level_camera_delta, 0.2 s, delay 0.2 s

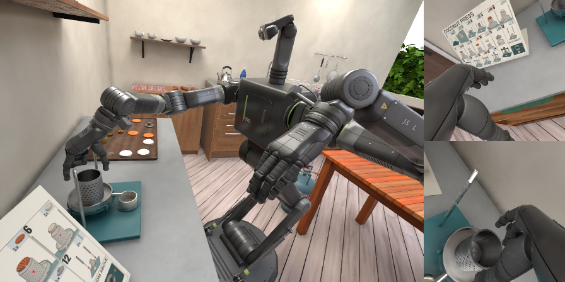R -317 375 499, 0 100 1, -76 0 -65, 57, tips 15 -2 124, 15 96 125, 6 44 74, -10 40 65, -21 39 59. L 162 241 346, 0 100 0, 87 0 49, 96, tips 15 12 123, 21 -106 124, 4 -106 125, -13 -107 122, -28 -104 102. Base. Camera 535, 5 42 91, 99 -13 0

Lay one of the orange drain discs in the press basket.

R500493501500500500502t500498500i500503500m500500500r500500501l501500501 L500500500 B500500500
